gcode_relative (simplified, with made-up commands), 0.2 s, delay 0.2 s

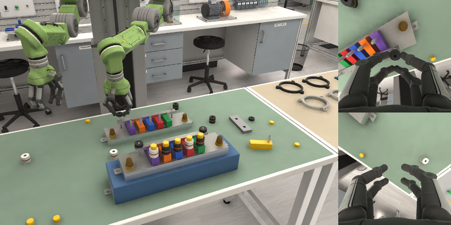R 463 -271 163, 0 1 -100, 80 -60 0, 29, tips 18 -22 146, 18 23 146, -18 22 146, -18 -23 146. L 450 -22 104, -14 4 -99, -29 -96 0, 20, tips 18 19 146, 18 -17 146, -18 -6 146, -18 6 146. Base. Camera 1433 -18 680, -84 16 -52, 19 98 0

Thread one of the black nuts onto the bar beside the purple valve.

T1 G91 G1 X0.0 Y0.0 Z0.0 A0.0 B0.0 C0.0 S29.5
T2 G91 G1 X-0.5 Y-0.1 Z-4.0 A0.0 B0.0 C0.0 S4.6
